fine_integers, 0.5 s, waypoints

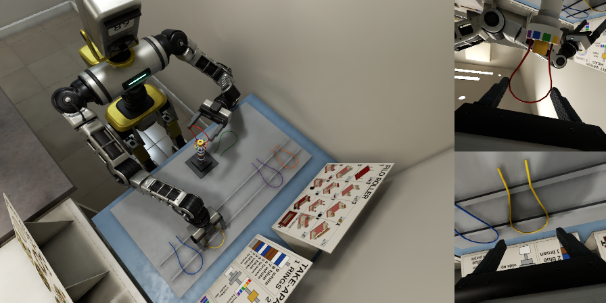R 676 -163 69, 50 -1 -87, 2 100 0, 98. L 408 35 280, 23 -97 2, 97 23 0, 82. Base. Camera 733 -232 984, -26 35 -90, 72 69 6
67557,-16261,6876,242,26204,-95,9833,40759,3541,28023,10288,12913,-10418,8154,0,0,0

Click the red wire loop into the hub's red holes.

67541,-16252,6936,241,26199,-95,9833,40679,3460,28345,10397,13096,-10370,7157,-21,1,0
